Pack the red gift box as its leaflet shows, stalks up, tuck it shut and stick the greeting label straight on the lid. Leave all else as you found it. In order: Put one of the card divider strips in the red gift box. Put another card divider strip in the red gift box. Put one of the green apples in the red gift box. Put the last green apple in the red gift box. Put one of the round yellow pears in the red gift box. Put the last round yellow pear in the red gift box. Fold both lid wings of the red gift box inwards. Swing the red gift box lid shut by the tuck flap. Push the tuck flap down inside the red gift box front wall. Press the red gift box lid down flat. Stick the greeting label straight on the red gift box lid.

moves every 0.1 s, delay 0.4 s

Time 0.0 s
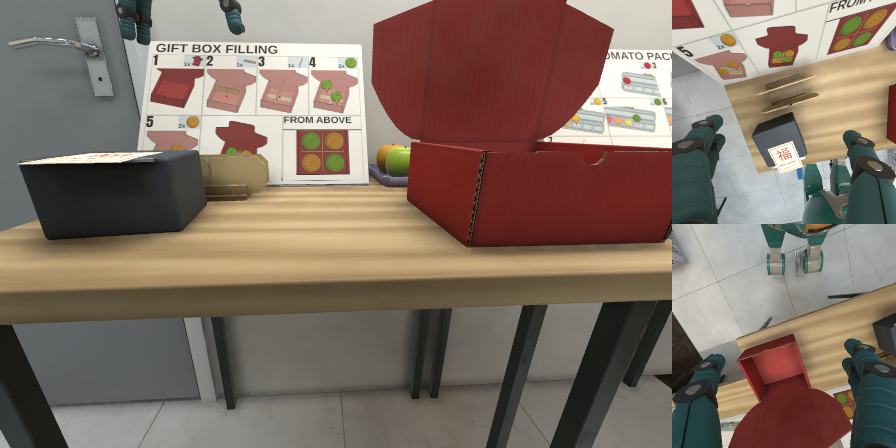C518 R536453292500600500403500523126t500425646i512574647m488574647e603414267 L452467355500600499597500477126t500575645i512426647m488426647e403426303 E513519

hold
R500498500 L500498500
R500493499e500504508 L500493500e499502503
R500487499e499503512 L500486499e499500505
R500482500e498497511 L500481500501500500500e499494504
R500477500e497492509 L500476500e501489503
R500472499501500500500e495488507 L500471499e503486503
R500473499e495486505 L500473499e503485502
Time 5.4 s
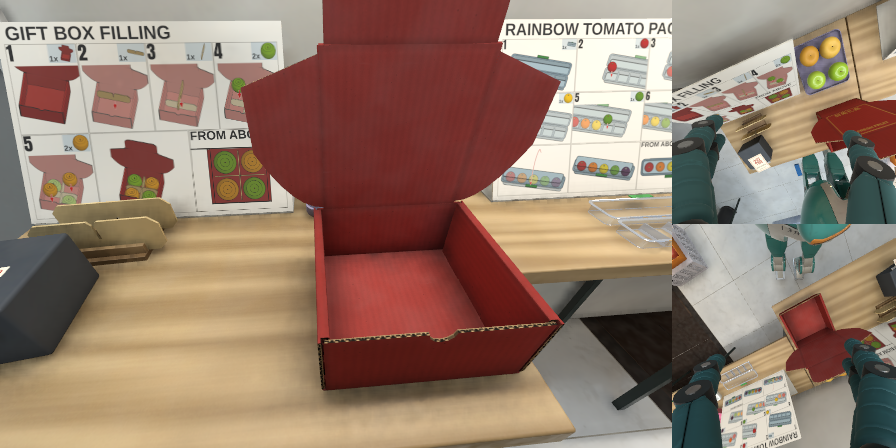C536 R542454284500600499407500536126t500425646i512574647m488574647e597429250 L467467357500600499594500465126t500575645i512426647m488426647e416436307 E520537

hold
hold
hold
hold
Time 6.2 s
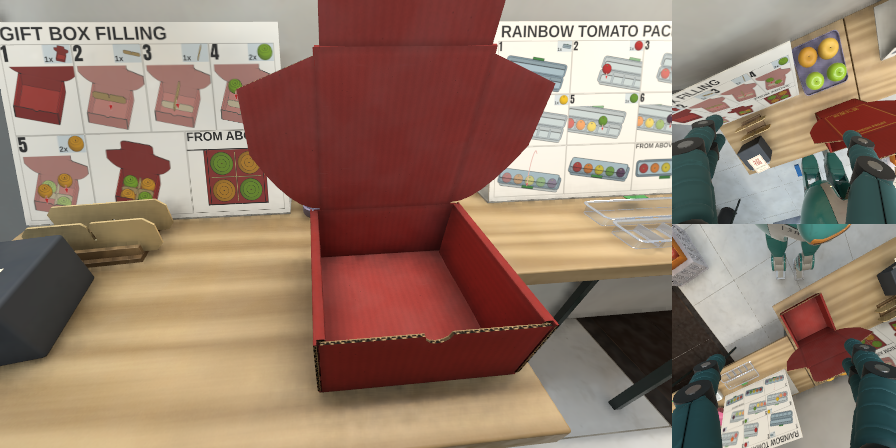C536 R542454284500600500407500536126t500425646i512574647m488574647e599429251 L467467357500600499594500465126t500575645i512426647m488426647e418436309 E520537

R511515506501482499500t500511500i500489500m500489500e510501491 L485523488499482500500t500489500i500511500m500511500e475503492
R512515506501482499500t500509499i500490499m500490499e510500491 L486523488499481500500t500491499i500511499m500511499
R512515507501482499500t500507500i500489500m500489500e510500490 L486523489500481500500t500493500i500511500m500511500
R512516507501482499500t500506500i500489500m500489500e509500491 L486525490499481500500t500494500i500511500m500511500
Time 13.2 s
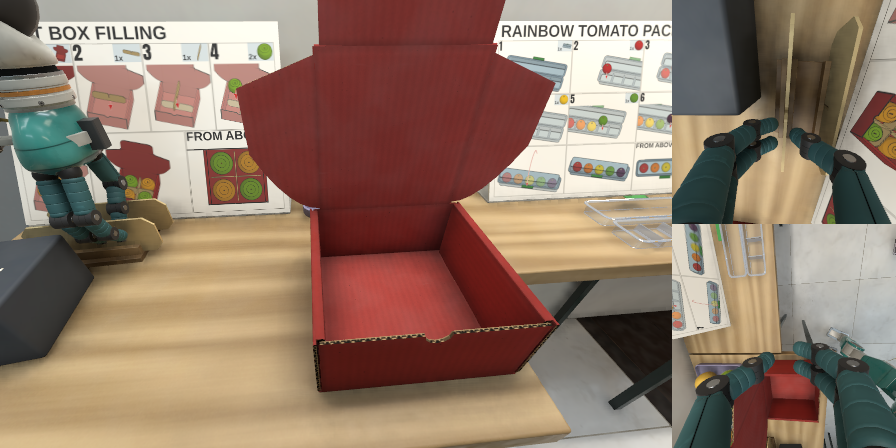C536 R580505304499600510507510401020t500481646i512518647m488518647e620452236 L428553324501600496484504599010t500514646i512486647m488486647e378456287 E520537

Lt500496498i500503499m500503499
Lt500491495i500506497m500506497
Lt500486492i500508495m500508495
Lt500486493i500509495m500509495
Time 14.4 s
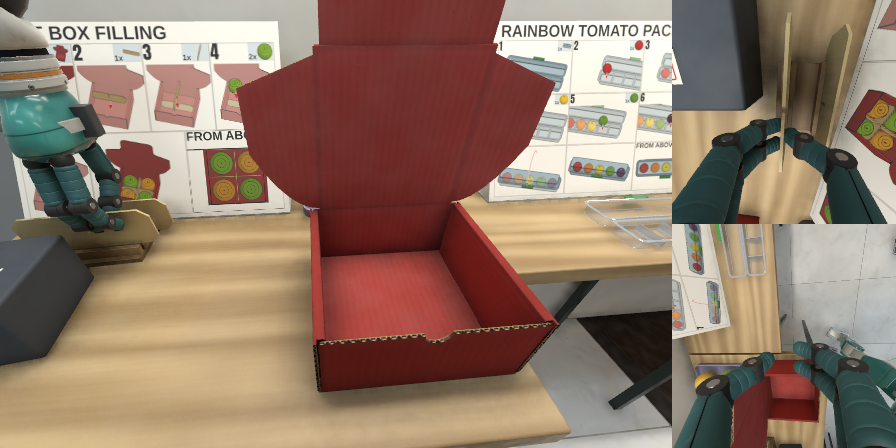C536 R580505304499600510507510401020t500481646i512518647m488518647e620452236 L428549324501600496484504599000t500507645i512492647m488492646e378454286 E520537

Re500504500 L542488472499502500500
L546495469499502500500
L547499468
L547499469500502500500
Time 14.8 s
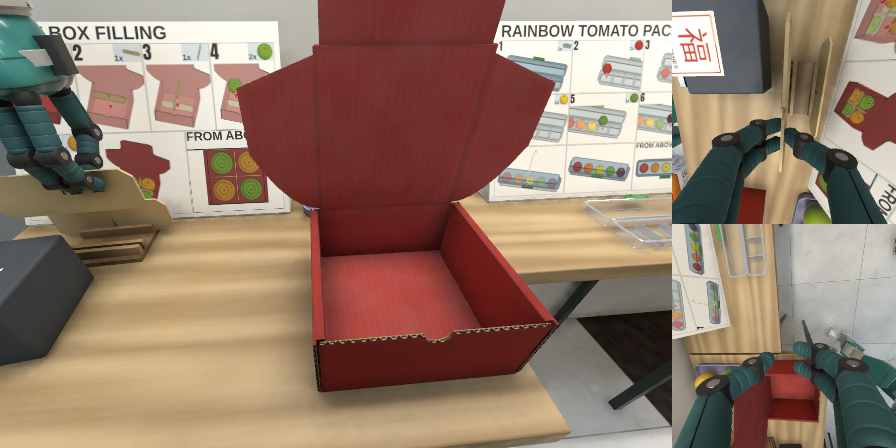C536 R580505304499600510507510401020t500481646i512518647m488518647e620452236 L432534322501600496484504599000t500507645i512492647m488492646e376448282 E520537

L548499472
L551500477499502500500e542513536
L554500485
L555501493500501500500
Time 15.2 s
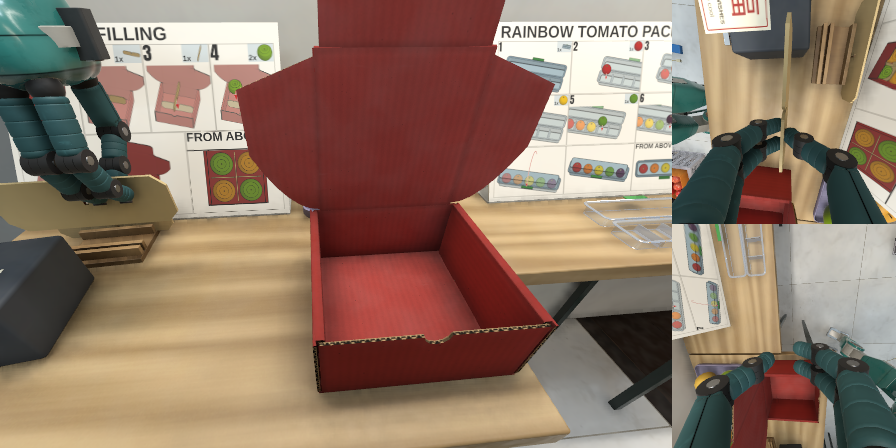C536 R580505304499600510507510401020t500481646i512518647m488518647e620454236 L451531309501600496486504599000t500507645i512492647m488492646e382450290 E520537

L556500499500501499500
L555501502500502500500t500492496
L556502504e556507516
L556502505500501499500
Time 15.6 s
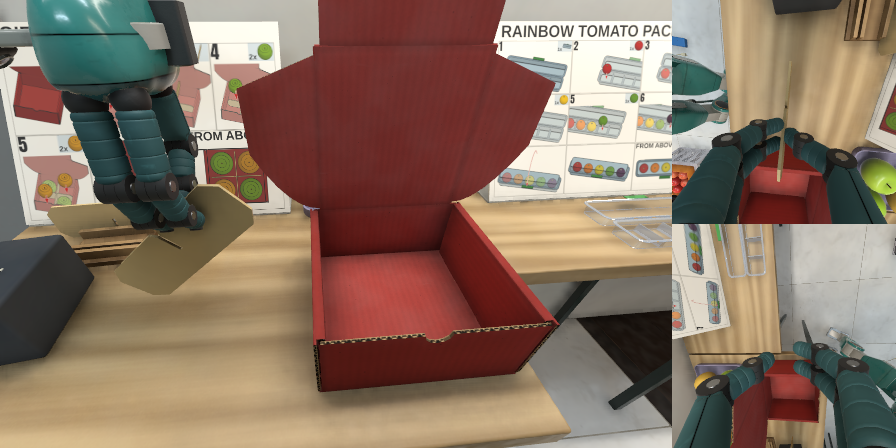C536 R580505304499600509507510401020t500481646i512518647m488518647e620454236 L472530299500600496489504599000t500503643i512495646m488494646e400455305 E520537

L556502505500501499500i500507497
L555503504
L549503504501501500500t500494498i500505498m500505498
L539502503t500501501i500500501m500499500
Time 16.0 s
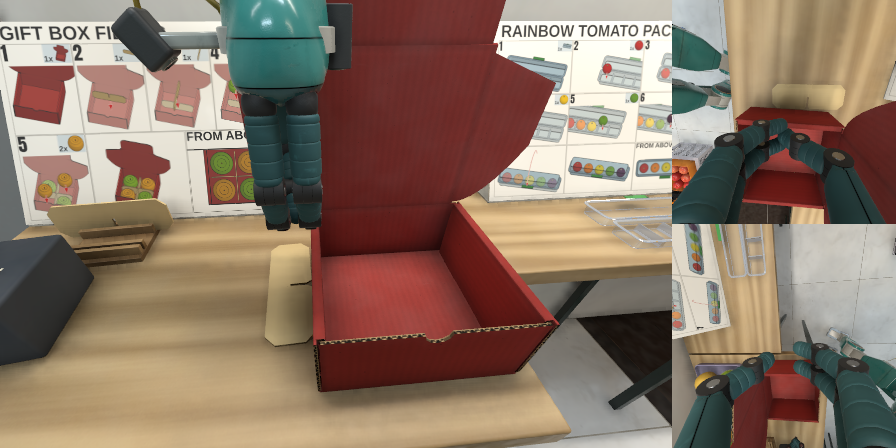C536 R580505304499600510507510401020t500481646i512518647m488518647e620454236 L497531299500600496491504600000t500502643i512496645m488496645e424461314 E520537

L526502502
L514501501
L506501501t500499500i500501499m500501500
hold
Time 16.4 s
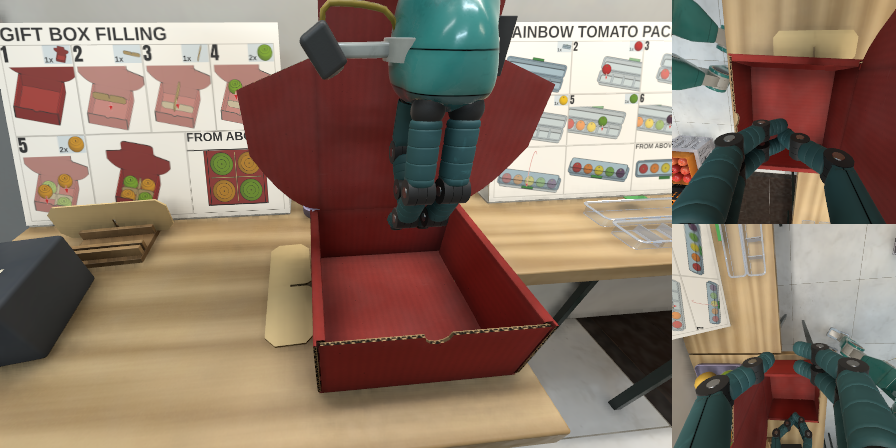C536 R580505304499600510507510401020t500481646i512518647m488518647e620454236 L520532301500600495492505600000t500502643i512496645m488495645e447464316 E520537

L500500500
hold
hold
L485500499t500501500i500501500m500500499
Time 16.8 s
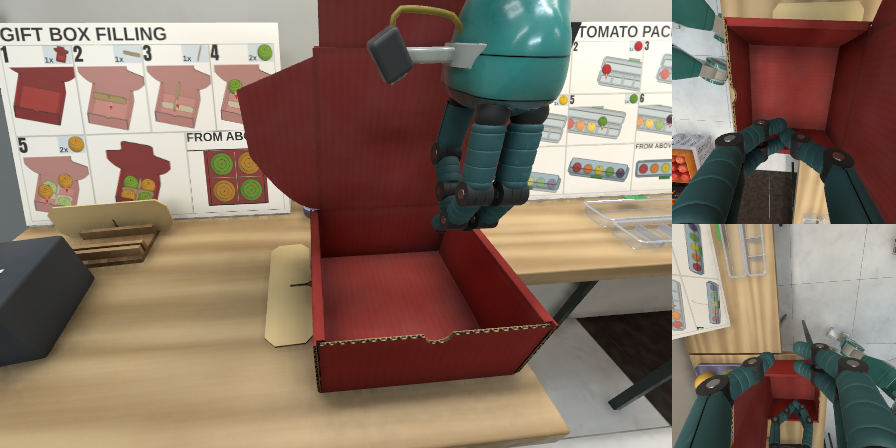C536 R580505304499600510507510401020t500481646i512518647m488518647e620454236 L527533302500600496493504600000t500503644i512494647m488494646e455465315 E520537

L469501497t500508501i500495500m500495500
L457501496t500515501i500488500m500488500
L451501495501500500500t500516501i500486501m500487501
L449501495t500512500
L450503495t500506500i500494500e452493495
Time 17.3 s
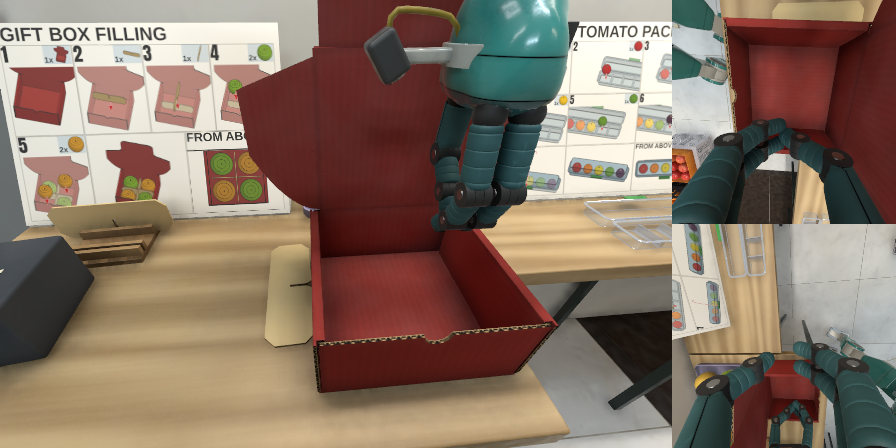C536 R580505304499600510507510401020t500481646i512518647m488518647e620454236 L525533301500600496493504600000t500503645i512494646m488494646e452465315 E520537

L453509495i500498500e455495493
L458517495500500500500
L473531497
L489542499
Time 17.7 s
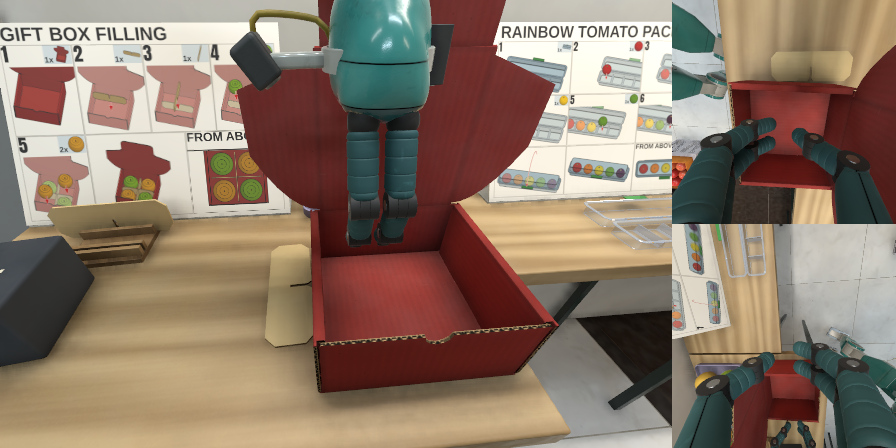C536 R580505304499600510507510401020t500481646i512518647m488518647e620454236 L505533300501600498493502600019t500519646i512482647m488482647e433463316 E520537

L498543500
L501535500
L501526500
L500519500
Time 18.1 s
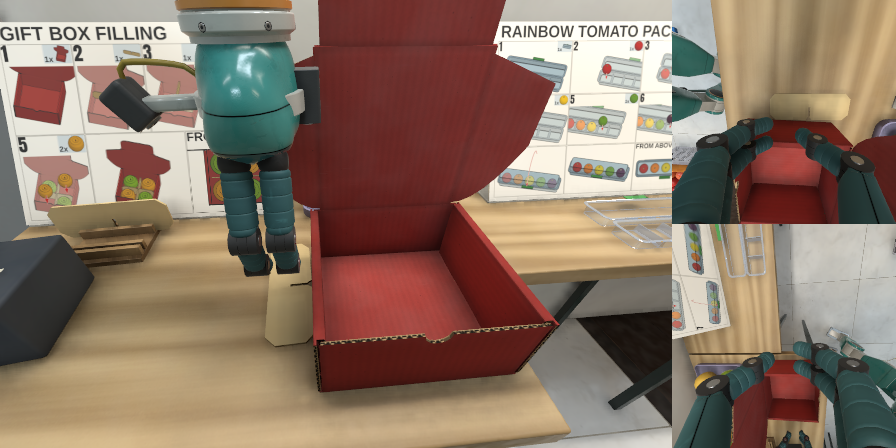C536 R580505304499600510507510401020t500481646i512518647m488518647e620454236 L488541298501600498493502600024t500521646i512480647m488480647e417464313 E520537

L500515500
L500513500e503505500
L500508500
hold
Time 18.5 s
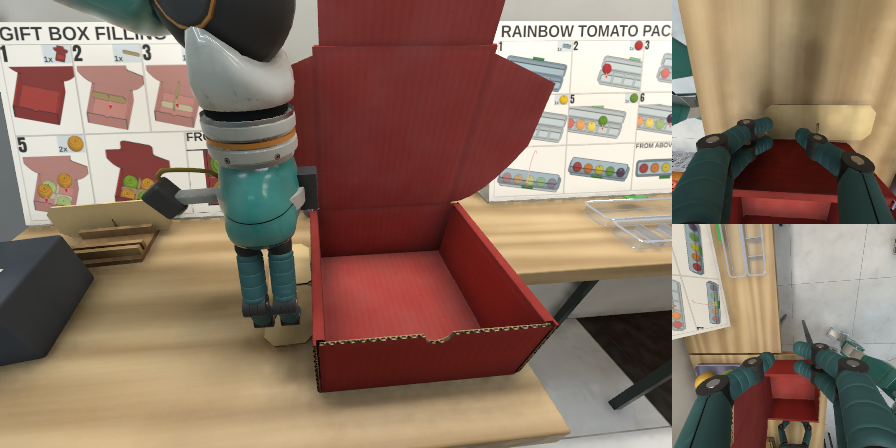C536 R580505304499600510507510401020t500481646i512518647m488518647e620454236 L488556298500600498493502600024t500521646i512480647m488480647e418474312 E520537

L500500500
hold
hold
L500501500
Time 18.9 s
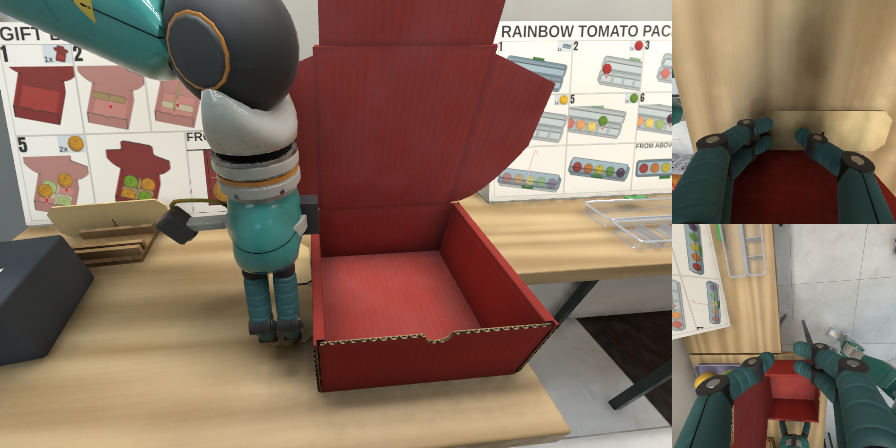C536 R580505304499600510507510401020t500481646i512518647m488518647e620454236 L488562298500600498493502600024t500521646i512480647m488480647e419477312 E520537

L500502500
L500502500
L500502500
hold
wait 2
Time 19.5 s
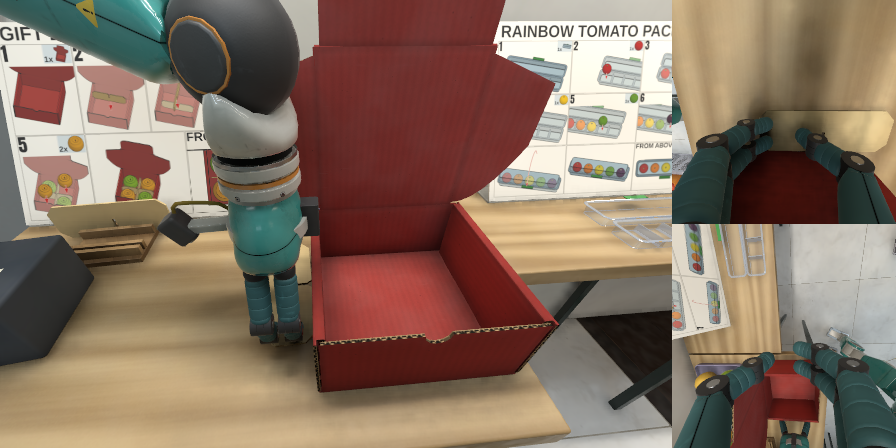C536 R580505304499600510507510401020t500481646i512518647m488518647e620454236 L488562298500600498493502600024t500521646i512480647m488480647e419477312 E520537

L500501500501500500500
L499501499502500500500
L496501499502501500500
L493501499501502500500
L489502498500503500500
L486502497499504500500
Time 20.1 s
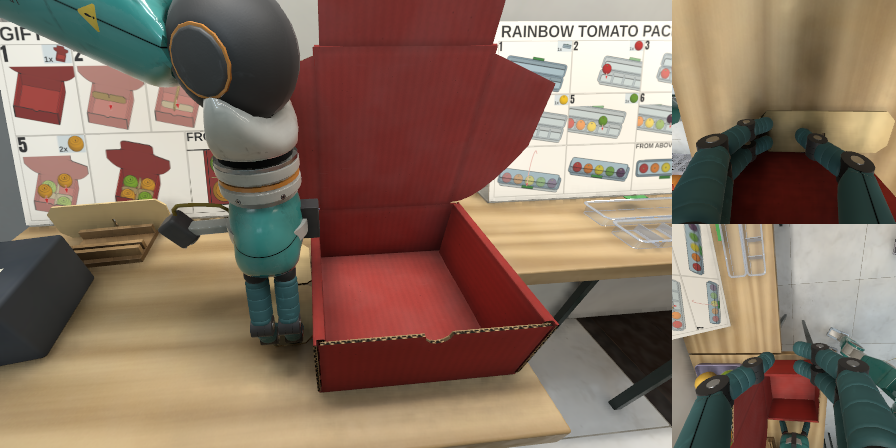C536 R580505304499600510507510401020t500481646i512518647m488518647e620454236 L488563298500600499493501600023t500521645i512480647m488480647e419478312 E520537

L484502497500508500500
L483502497500513500500i500499500m500499500
L483502496500517500500
L484502496500517500500
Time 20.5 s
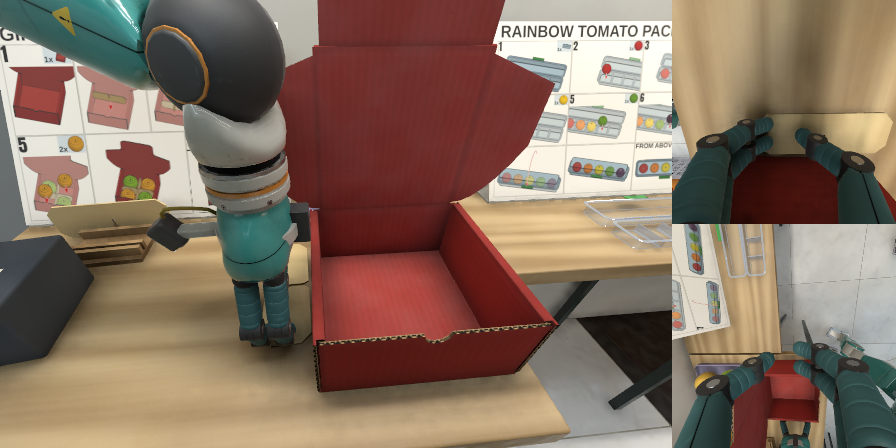C536 R580505304499600510507510401020t500481646i512518647m488518647e620454236 L485563298500600501495499600023t500521645i512481646m488481647e417477311 E520537

L484502496500517501500
L483502497500517501500
L483502497500517500500i500499501
L484502497499517500500
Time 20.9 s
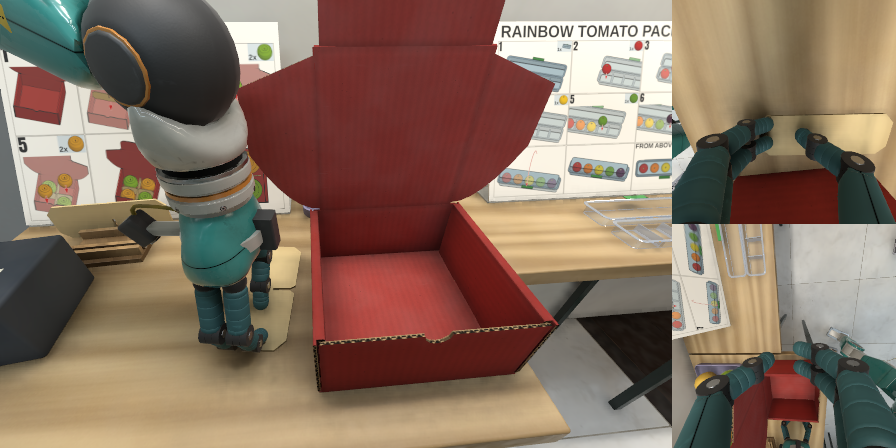C536 R580505304499600510507510401020t500481646i512518647m488518647e620454236 L479563297501600500513499599023t500521645i512481646m488480647e411475310 E520537

L484502496499517500500
L484502496500517500500
L483502496500517500500
L483502497500517501500
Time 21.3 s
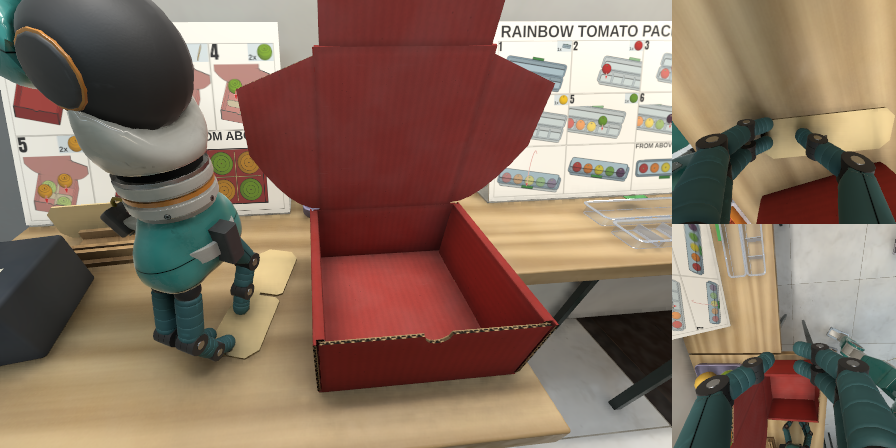C536 R580505304499600510507510401020t500481646i512518647m488518647e620454236 L472563295500600501537499593023t500521645i512480646m488480646e406472308 E520537

L483502497500517501500
L484502496499517500500
L487502497499517500500
L490502498500516500500
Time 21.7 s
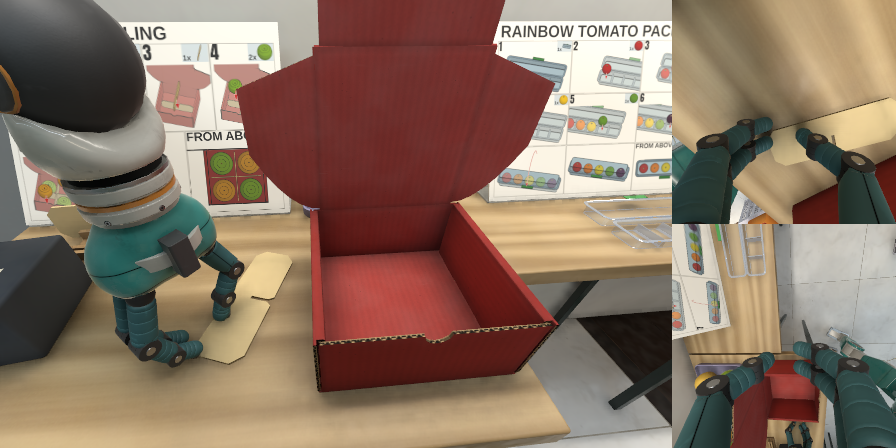C536 R580505304499600510507510401020t500481646i512518647m488518647e620454236 L466563294501600501559499581024t500522645i512480647m488480646e400470305 E520537

L494502498500510501500
L497502499499504501500t500499500
hold
Lt500498500
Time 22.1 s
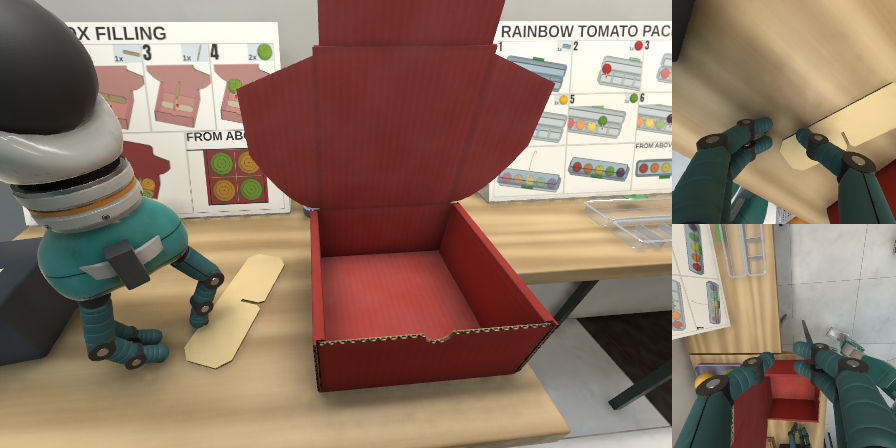C536 R580505304499600510507510401020t500481646i512518647m488518647e620454236 L460563293501600500577499564025t500522645i512480647m488480647e396467303 E520537

L499501499t500503500i500496499m500496500
L499496499t500513500i500488499m500487500
L499491500500499500500t500524500i500481500m500481500
L501490502500493500500t500518500
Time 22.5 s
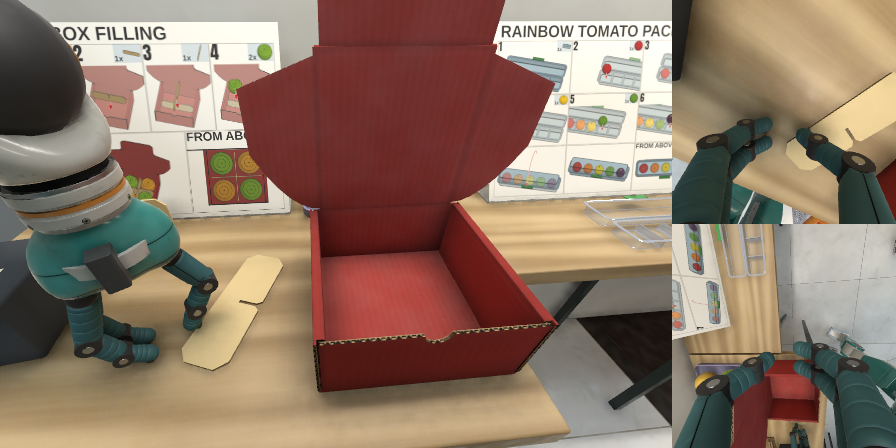C536 R580505304499600510507510401020t500481646i512518647m488518647e620454236 L458563293501600500583499556025t500522645i512480647m488480647e395466302 E520537

L502492502500486501500t500509500
L502494502500482500500
L502494502499482500500m500498500
L502494502499482500500e501497500
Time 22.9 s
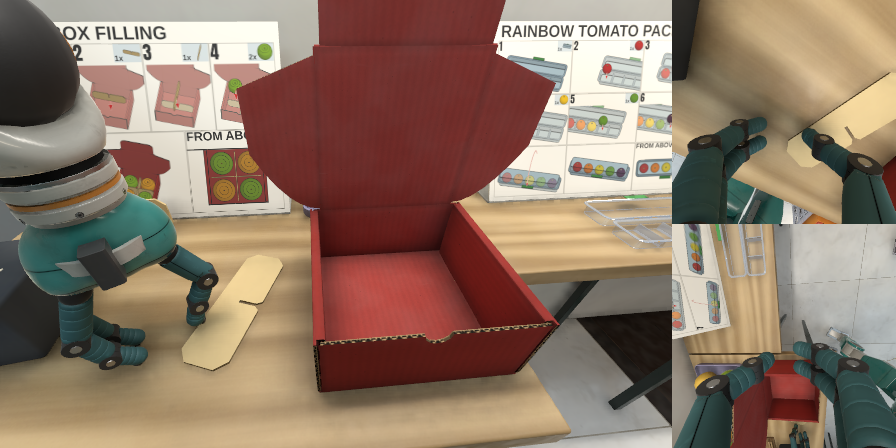C536 R580505304499600510507510401020t500481646i512518647m488518647e620454236 L458561292500600500582500557045t500532646i512470647m488470647e394465302 E520537

L502494502500482500500e501496501
L502495502500481500500e500497500
L502495502499481500500
L502494503499482500500
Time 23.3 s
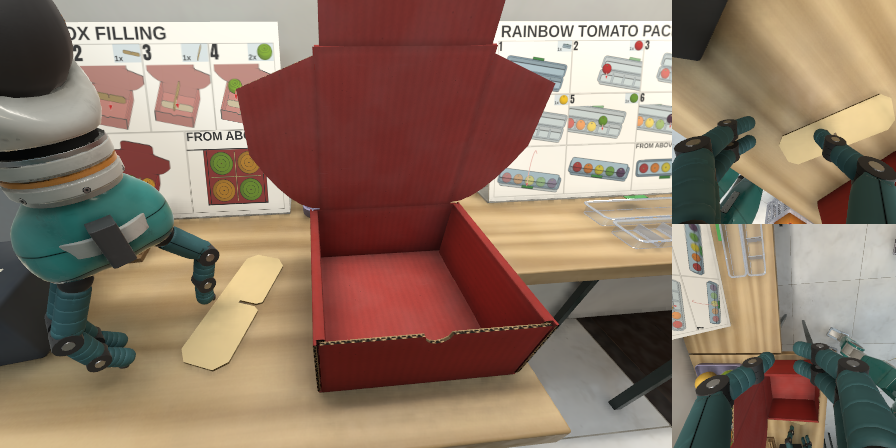C536 R580505304499600510507510401020t500481646i512518647m488518647e620454236 L459558293500600500567500574064t500542646i512461647m488461647e393464301 E520537

L502496503500482501500
L503497503500482501500
L504497503500482500500
L504497503499482500500
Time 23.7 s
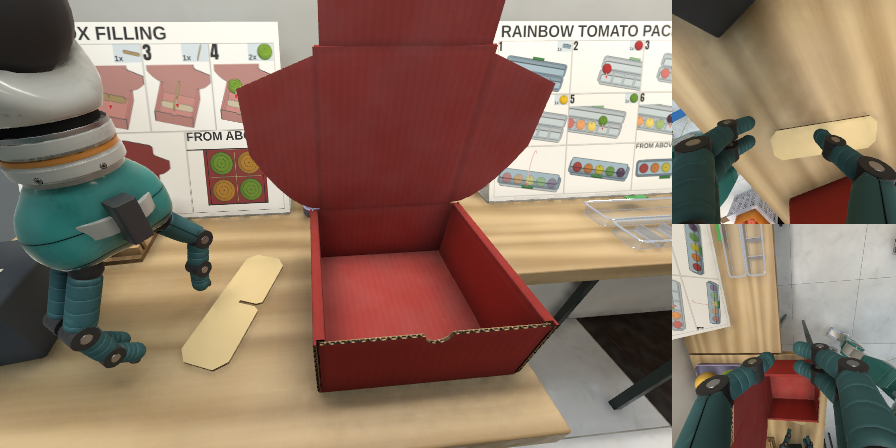C536 R580505304499600510507510401020t500481646i512518647m488518647e620454236 L460555294501600500544500590064t500542646i512460647m488460647e393463301 E520537

L504498503499482500500
L504499504500482500500
L504499504500481500500e504501502
L505499504500481500500e504500503
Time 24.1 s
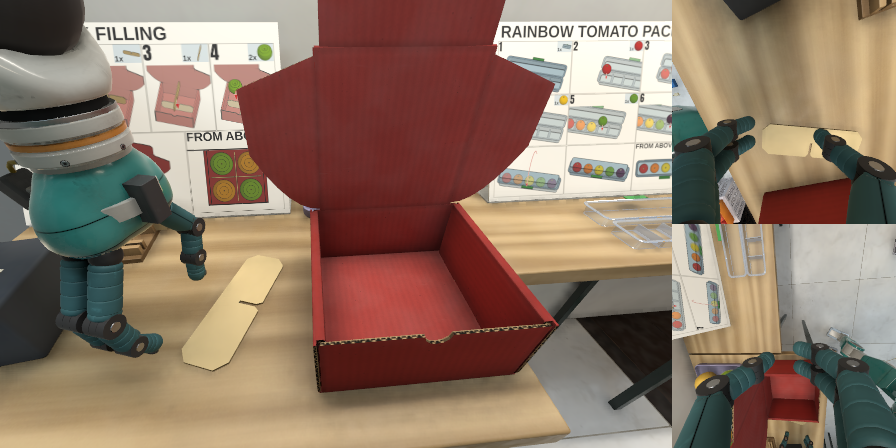C536 R580505304499600510507510401020t500481646i512518647m488518647e620454236 L461554295500600500518500598064t500542646i512460647m488460647e394464301 E520537

L505500504500482500500e504502503
L505501504499482500500e504503503
L506500504499482500500
L506500504500482500500
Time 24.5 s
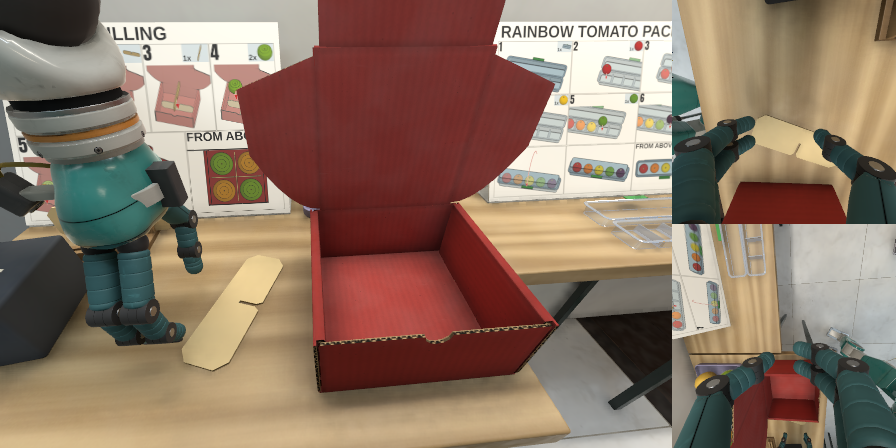C536 R580505304499600510507510401020t500481646i512518647m488518647e620454236 L463553297500600499491501600064t500542646i512460647m488460647e394464302 E520537

L505500504500482500500
L505501504500482500500
L505501504500482500500
L505501504500482500500
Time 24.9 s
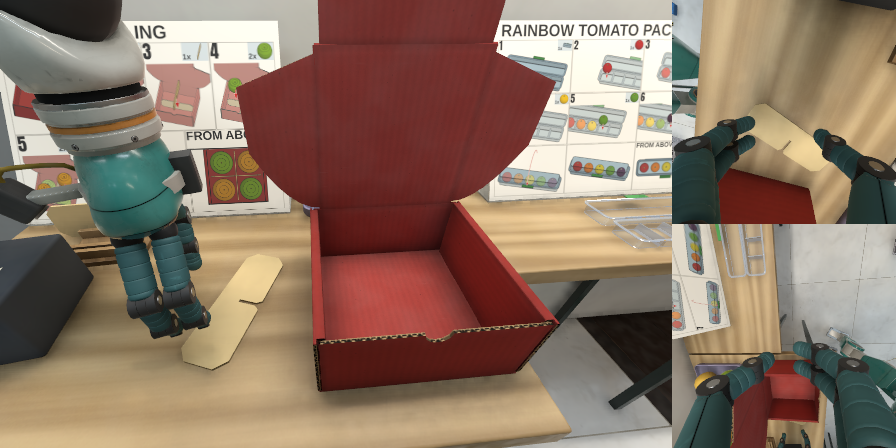C536 R580504304499600510507510401020t500481646i512518647m488518647e620453236 L465553299501600499464501593064t500542646i512460647m488460647e396465303 E520537

L505500504499482500500
L505500504499482500500
L505500504500481500500e505501502
L506500504500481500500
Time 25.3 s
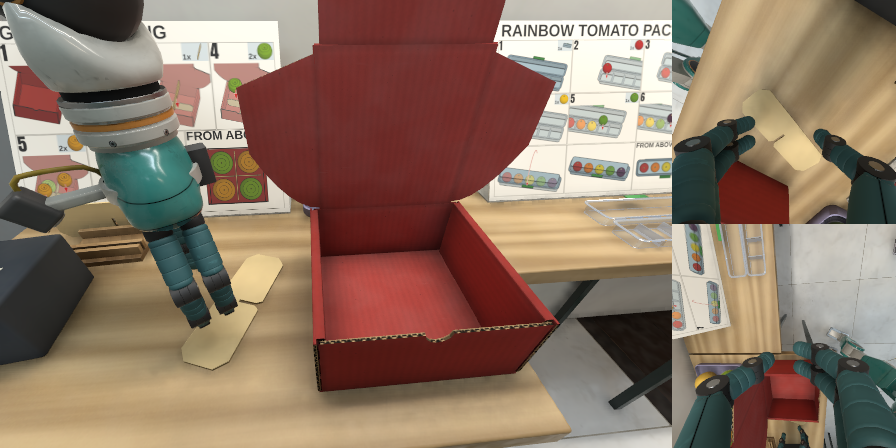C536 R580504304499600510507510401020t500481646i512518647m488518647e620453236 L467553300501600499440501580064t500542646i512460647m488460647e398467304 E520537

L506500504500482500500
L505501504499484500500
L504500504500485500500
L502500502500490500500
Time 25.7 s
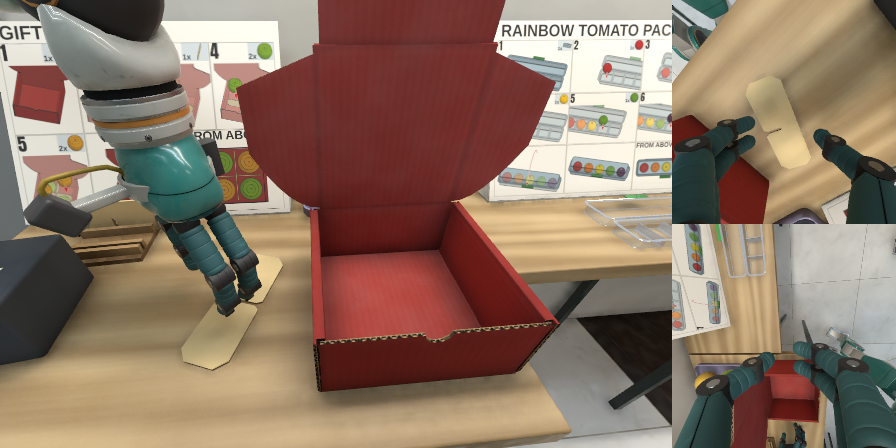C536 R580505304499600510507510401020t500481646i512518647m488518647e620454236 L469553302501600499421502561064t500542646i512460647m488460647e399468305 E520537

L501501501500495500500
L501500501500498500500
L501500500
hold
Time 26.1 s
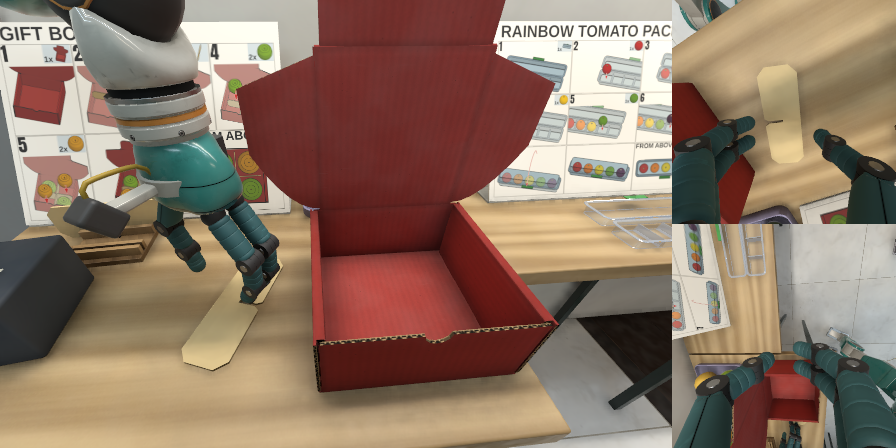C536 R580505304499600510507510401020t500481646i512518647m488518647e620454236 L472553304502600499408502539064t500542646i512460647m488460647e401470305 E520537

hold
L501508500500498501500
L502515500500496501500
L501517500
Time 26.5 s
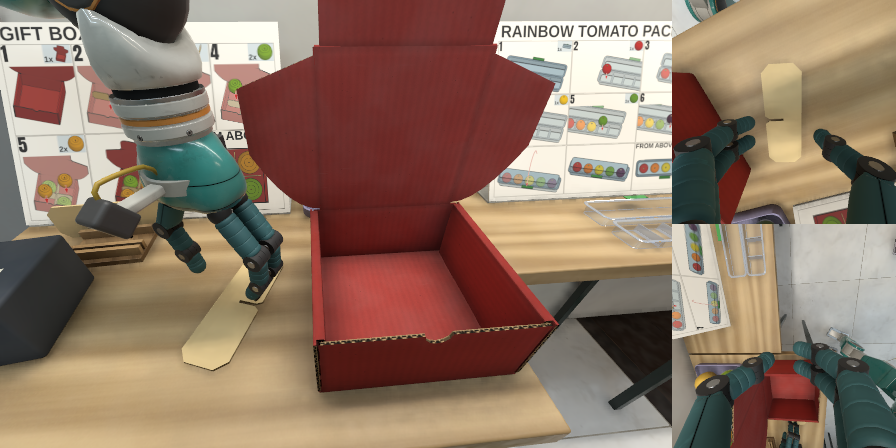C536 R580505304499600510507510401020t500481646i512518647m488518647e620454236 L472553304502600499406502535064t500542646i512460647m488460647e401470306 E520537

L500515500
L500514500
L500512500e503504501
L500507500
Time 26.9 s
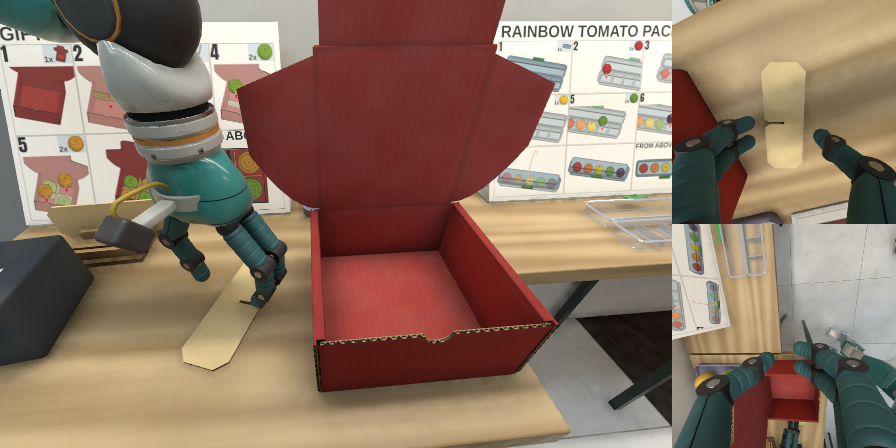C536 R580505304499600510507510401020t500481646i512518647m488518647e620454236 L473557304501600499405501531064t500542646i512460647m488460647e402473306 E520537

hold
L500500500
hold
hold
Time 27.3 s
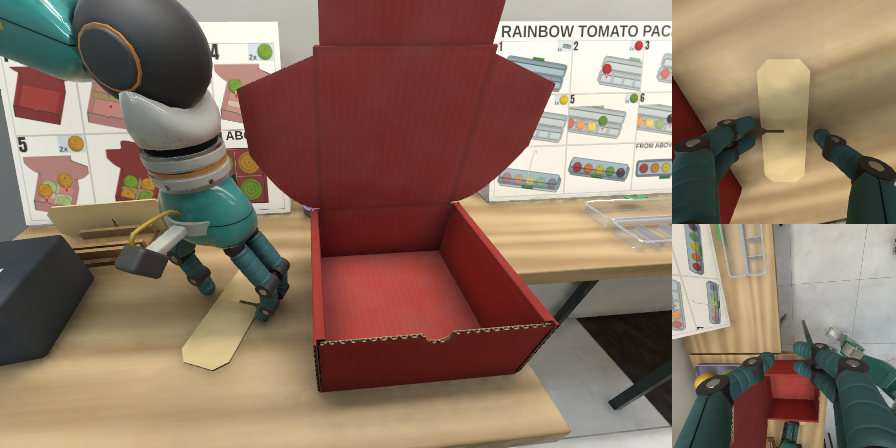C536 R580505304499600510507510401020t500481646i512518647m488518647e620454236 L473563304501600499405501531064t500542646i512460647m488460647e403476306 E520537

L500501500
hold
L500501500
L500501500
hold
Lt500499500
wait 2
L500501500t500495500i500505500m500505500
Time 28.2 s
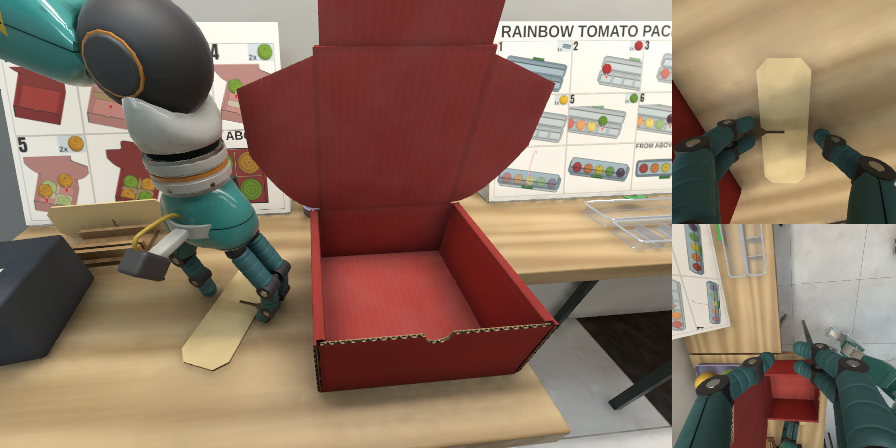C536 R580505304499600510507510401020t500481646i512518647m488518647e620454236 L473563304500600500405501531064t500542646i512460647m488460647e404476306 E520537

L500501500500499500500
Lm500505500
L501501500500500500500t500495500i500505500m500505500
Lt500495500i500505500m500505500
L500501500t500495500i500505500m500505500
Lt500495500i500506500m500505500
Lt500495500i500506500m500505500
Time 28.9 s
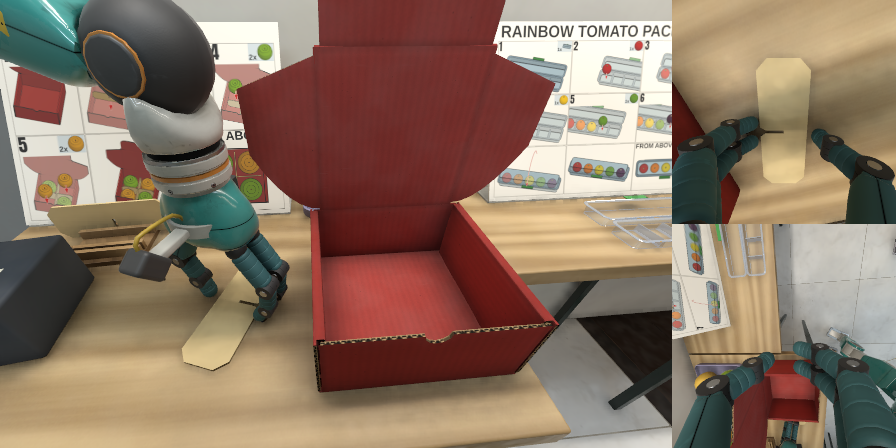C536 R580505304499600510507510401020t500481646i512518647m488518647e620454236 L472563304500600500405500530057t500539646i512464647m488464647e404476306 E520537

Lt500494500i500506500m500505500
Li500506500m500505500
Lt500499500i500501500m500505500
Lm500505500
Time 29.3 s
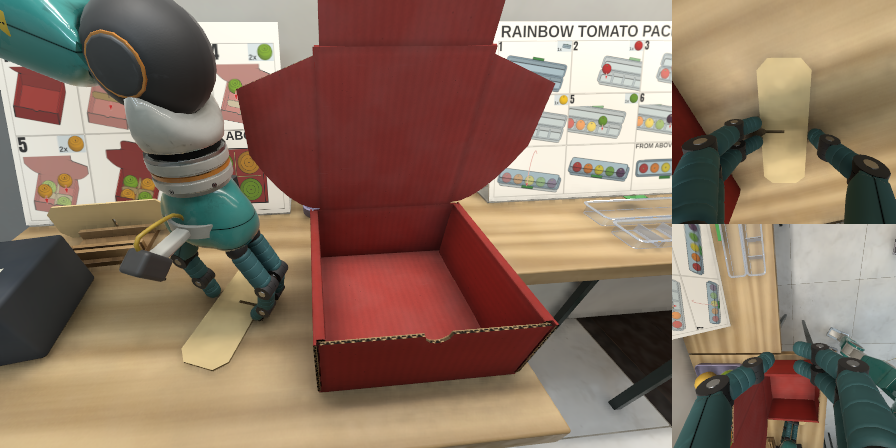C536 R580505304499600510507510401020t500481646i512518647m488518647e620454236 L473563304500600500405500531049t500535646i512468647m488470647e404476306 E520537

L500501500m500506500
hold
Lm500506500
Lm500506499
Lt500496499i500503499m500503499
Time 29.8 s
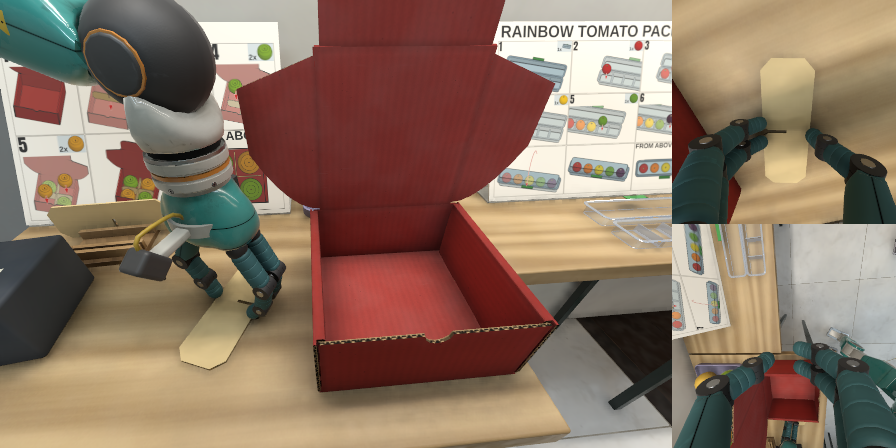C536 R580505304499600510507510401020t500481646i512518647m488518647e620454236 L473563304500600500405500531042t500533646i512473647m488475647e404476306 E520537

Lt500493498i500506498m500505498
Lt500490498i500508498m500507498
L499499500m500508498
L499496500
L499491498
L498486495
L498483492500501500500
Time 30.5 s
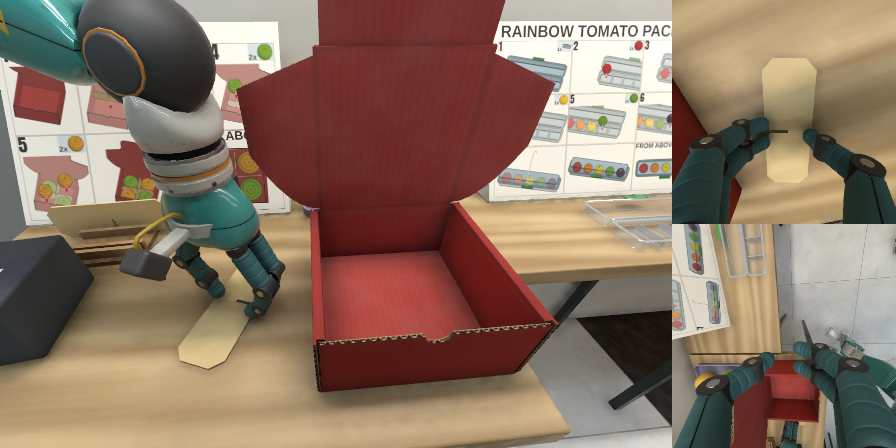C536 R580505304499600510507510401020t500481646i512518647m488518647e620454236 L473563304500600500405500531035t500529645i512476646m488477647e404476306 E520537

L498482490500503500500
L498482490500508500500
L499484492500514500500
L500485494500518500500
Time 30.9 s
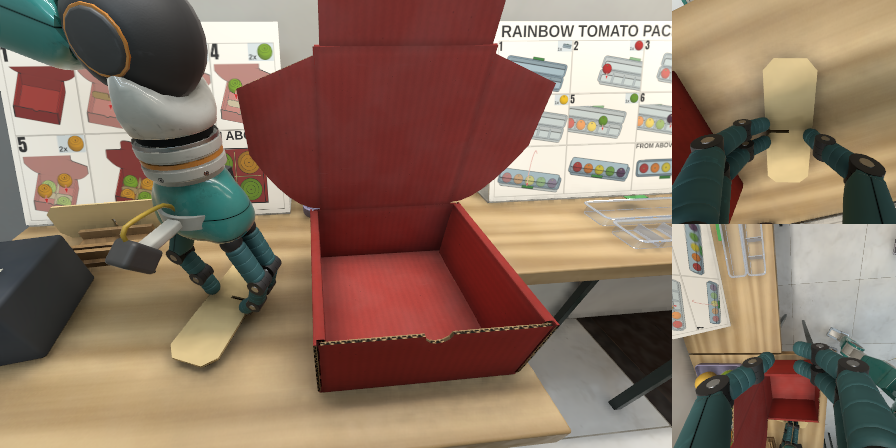C536 R580505304499600510507510401020t500481646i512518647m488518647e620454236 L472560303500600500405500531035t500530645i512477646m488478647e403474306 E520537

L500486494500519500500
L500485494500519500500e501487501
L500485494500519501500
L501486495500519501500
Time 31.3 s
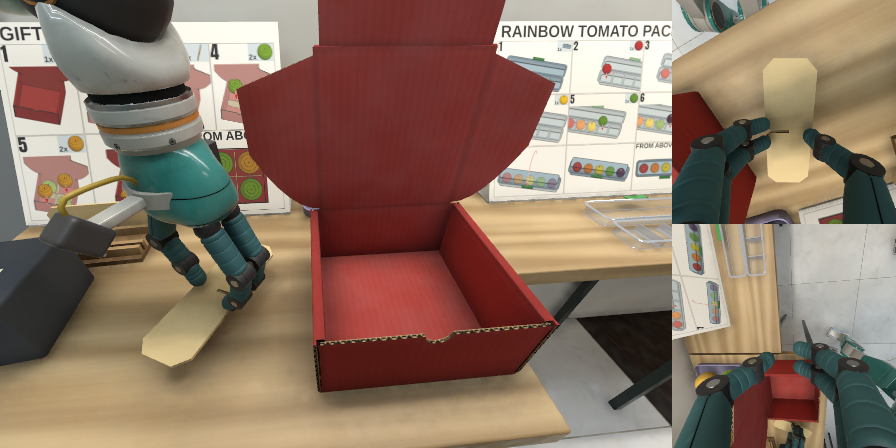C536 R580505304499600510507510401020t500481646i512518647m488518647e620454236 L472552299500600500409500542035t500530645i512477646m488478647e401470306 E520537

L501487495500519500500
L502487495500519500500
L504489495500519500500
L506491496500519500500
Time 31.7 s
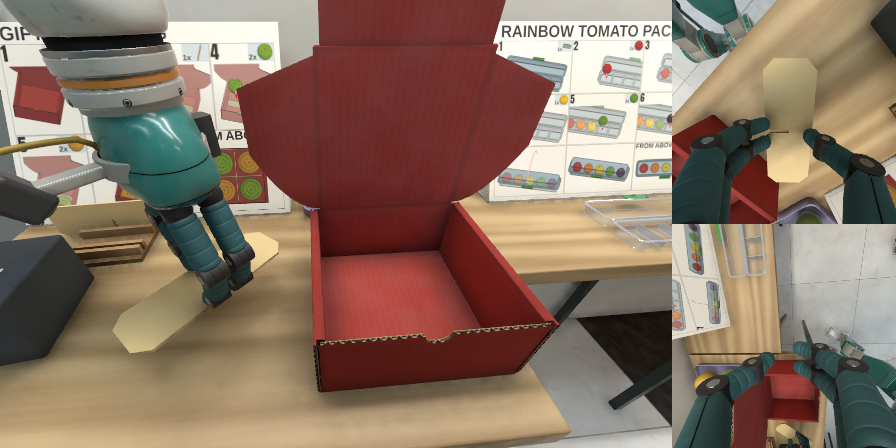C536 R580505304499600510507510401020t500481646i512518647m488518647e620454236 L472546297500600500424500566035t500530645i512477646m488478647e401465306 E520537

L506493498500519500500
L506494499500519500500
L506496499500519500500e507494503
L506497499500519500500
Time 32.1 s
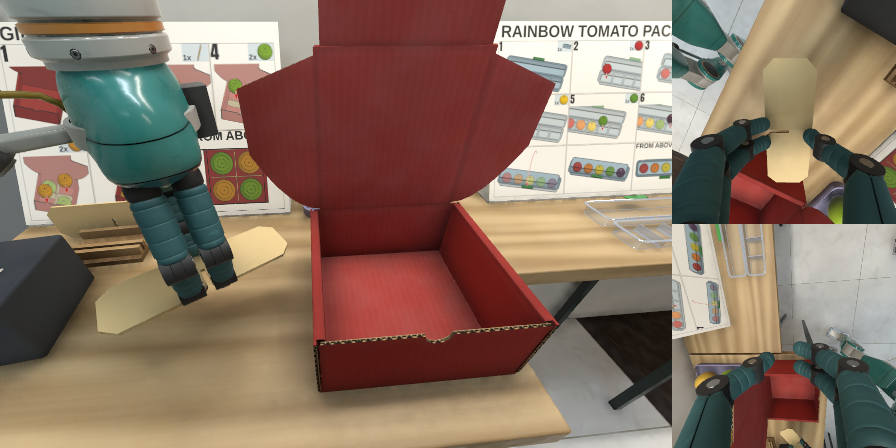C536 R580505304499600510507510401020t500481646i512518647m488518647e620454236 L473540294500600500446500584035t500530645i512477646m488478647e402462306 E520537

L506498499500519500500
L506499499500519500500
L507498500500519500500
L508499500500519500500
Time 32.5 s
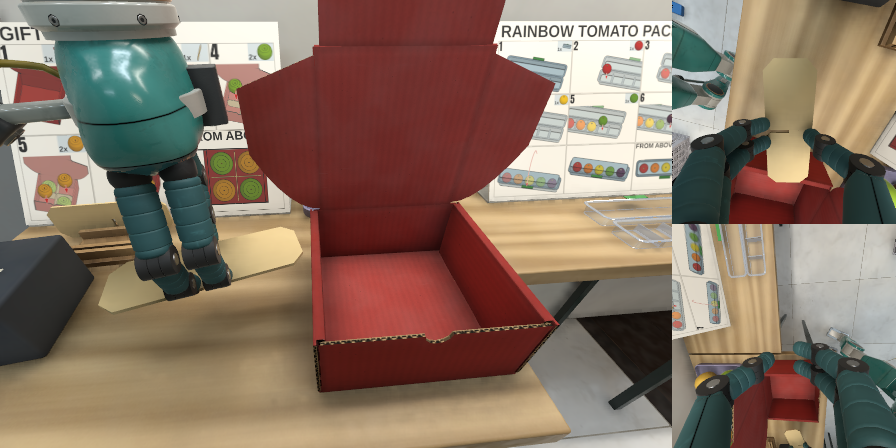C536 R580505304499600510507510401020t500481646i512518647m488518647e620454236 L475538294500600500472500596035t500530645i512477646m488478647e405461308 E520537

L508500500500519500500
L509500501500519499500
L509500501500519499500
L509500500501519500500
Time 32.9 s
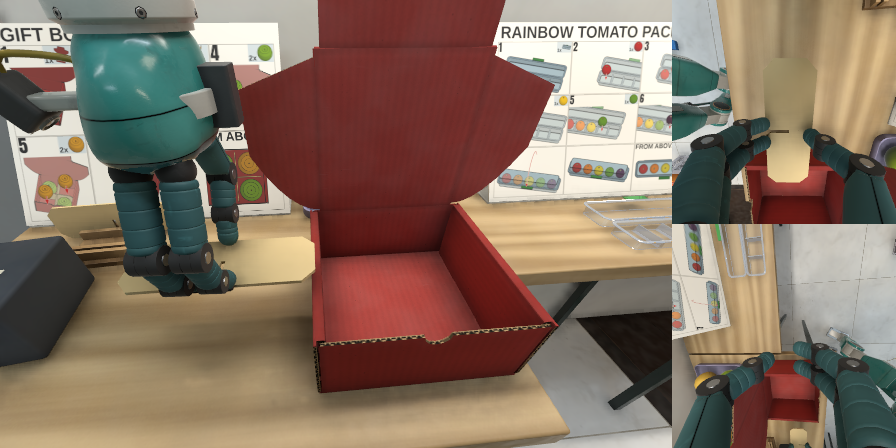C536 R580505304499600510507510401020t500481646i512518647m488518647e620454236 L478537293500600500500500600035t500530645i512477646m488478647e408460309 E520537

L509500500501519500500e511497505
L509501501500519500500
L509500501500519500500
L509500500500519500500
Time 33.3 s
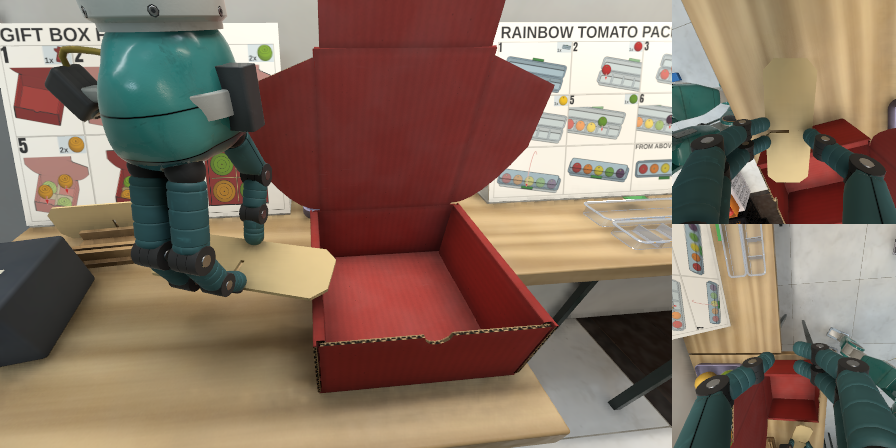C536 R580505304499600510507510401020t500481646i512518647m488518647e620454236 L482537294500600500528500596035t500530645i512477646m488478647e411461310 E520537

L509500500500519500500
L509501501500519500500
L509500501501519499500
L509500501501519499500
